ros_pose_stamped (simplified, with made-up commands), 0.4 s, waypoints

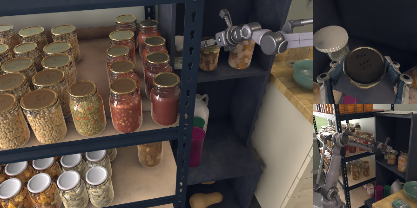R 654 -188 356, 82 -23 -53, -27 -96 0, 82. Camera 76 640 830, 58 -53 -62, -68 -73 -2
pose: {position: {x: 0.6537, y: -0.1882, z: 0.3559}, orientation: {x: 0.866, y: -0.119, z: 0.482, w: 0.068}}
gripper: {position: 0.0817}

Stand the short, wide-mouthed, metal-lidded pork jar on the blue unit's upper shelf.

pose: {position: {x: 0.6564, y: -0.1892, z: 0.3475}, orientation: {x: 0.865, y: -0.119, z: 0.482, w: 0.067}}
gripper: {position: 0.0722}
